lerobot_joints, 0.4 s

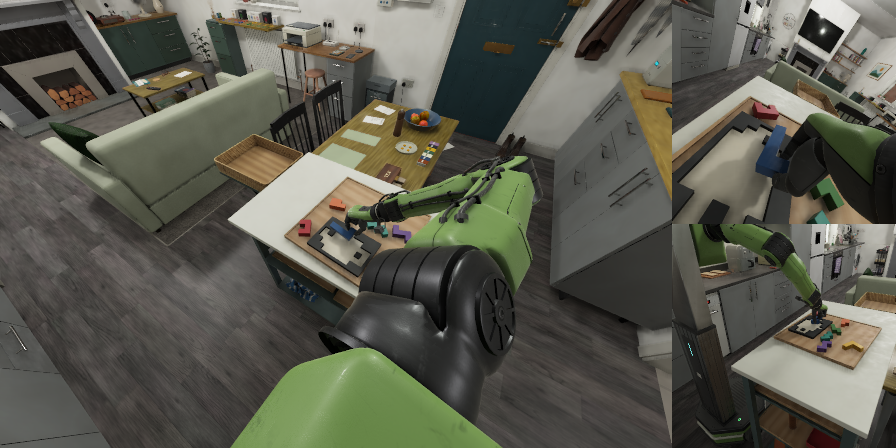R joints -47 76 89 4 82, 346 -501 74, 12 11 -99, 99 -5 11, 9, tips 15 29 124, 15 62 125, 7 44 64, -10 42 57. Torso joints 859. Base. Head -53 52. Camera 95 -61 747, 37 -50 -78, -80 -60 0
{"j1.pos": -46.9, "j2.pos": 76.2, "j3.pos": 89.3, "j4.pos": 4.2, "j5.pos": 82.2, "grip.pos": 9, "thumb_x.pos": 15.2, "thumb_y.pos": 29.4, "thumb_z.pos": 123.9, "index_x.pos": 15.3, "index_y.pos": 61.8, "index_z.pos": 125.4, "middle_x.pos": 6.8, "middle_y.pos": 44.4, "middle_z.pos": 64.5, "ring_x.pos": -10.1, "ring_y.pos": 41.7, "ring_z.pos": 56.8, "t1.pos": 858.7, "forward.pos": 0.0, "left.pos": 0.0, "turn_left.pos": 0.0, "pan.pos": -53.3, "tilt.pos": 51.7}

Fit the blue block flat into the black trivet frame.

{"j1.pos": -47.0, "j2.pos": 76.2, "j3.pos": 89.4, "j4.pos": 4.1, "j5.pos": 82.2, "grip.pos": 0, "thumb_x.pos": 16.8, "thumb_y.pos": 43.1, "thumb_z.pos": 120.0, "index_x.pos": 17.3, "index_y.pos": 48.8, "index_z.pos": 121.4, "middle_x.pos": 6.8, "middle_y.pos": 45.3, "middle_z.pos": 62.4, "ring_x.pos": -10.1, "ring_y.pos": 42.6, "ring_z.pos": 56.0, "t1.pos": 863.5, "forward.pos": 0.0, "left.pos": 0.0, "turn_left.pos": 0.0, "pan.pos": -53.2, "tilt.pos": 51.7}
